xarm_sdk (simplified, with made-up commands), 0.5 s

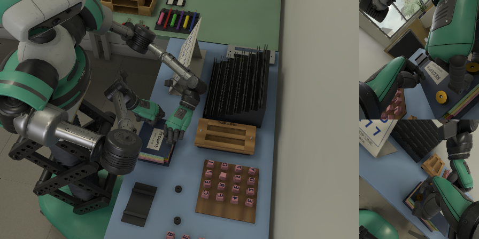R 304 67 62, -1 0 -100, 98 22 -1, 14, tips 18 26 106, 18 65 107, 7 45 63, -10 42 56, -22 42 51. L 395 -18 77, -12 -33 -94, 33 88 -35, 0, tips 14 -61 115, 24 -45 123, 4 -43 120, -10 -43 57, -22 -42 51. Base. Camera 562 -761 1184, -11 60 -79, 98 18 0
right.set_servo_cartesian([303.7, 66.7, 62.0, -179.3, -0.2, 102.5])
right.set_gripper_position(128)
right.move_thumb(17.7, 25.9, 106.4)
right.move_index(18.3, 65.4, 106.8)
right.move_middle(6.6, 45.3, 62.5)
right.move_ring(-9.7, 41.8, 56.2)
right.move_little(-21.6, 41.5, 50.7)
left.set_servo_cartesian([394.8, -17.9, 77.0, -159.6, 0.2, 159.6])
left.set_gripper_position(0)
left.move_thumb(14.4, -61.0, 114.8)
left.move_index(24.2, -44.7, 123.1)
left.move_middle(4.0, -42.5, 119.8)
left.move_ring(-9.9, -43.3, 56.5)
left.move_little(-22.1, -42.0, 51.3)
base.move(0.0, 0.0, 0.0)

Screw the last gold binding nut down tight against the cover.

right.set_servo_cartesian([304.9, 68.2, 59.4, -179.6, -0.9, 165.6])
right.set_gripper_position(66)
right.move_thumb(17.8, 30.5, 106.3)
right.move_index(18.3, 62.8, 107.5)
right.move_middle(6.6, 43.3, 74.5)
right.move_ring(-9.7, 39.8, 66.2)
right.move_little(-20.6, 38.5, 59.7)
left.set_servo_cartesian([395.4, -15.3, 68.6, -160.0, 0.2, 159.5])
left.set_gripper_position(3)
left.move_thumb(13.3, -42.8, 123.6)
left.move_index(24.8, -49.1, 123.4)
left.move_middle(5.5, -51.6, 124.5)
left.move_ring(-10.5, -43.8, 55.3)
left.move_little(-21.4, -42.4, 50.6)
base.move(-0.1, 0.2, 0.0)
